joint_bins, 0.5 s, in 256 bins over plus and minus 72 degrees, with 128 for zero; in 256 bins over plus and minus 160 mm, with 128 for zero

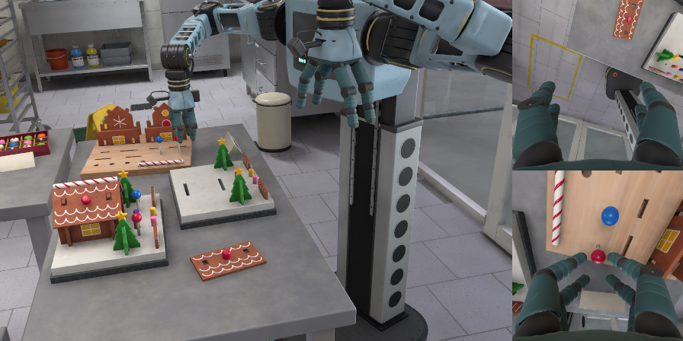R joints 78 84 -92 131 -100 80 -29, 349 -302 71, 0 0 -100, -22 -97 0, 27, tips 18 -22 130, 19 21 130, -19 20 130, -19 -19 130. L joints 110 80 -80 120 -71 114 -46, 358 327 301, 0 0 -100, 0 -100 0, 112, tips 19 66 131, 19 -66 131, -19 -66 131, -19 66 131. Torso joints 672. Base. Camera 916 945 563, -49 -77 -41, -83 56 -4

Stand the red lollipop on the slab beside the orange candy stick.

128 128 128 128 128 128 128 69 128 125 129 128 132 129 128 133 129 128 123 130 128 128 128 128 128 128 128 255 128 128 128 128 128 128 128 128 128 128 128 128 128 128 128 128
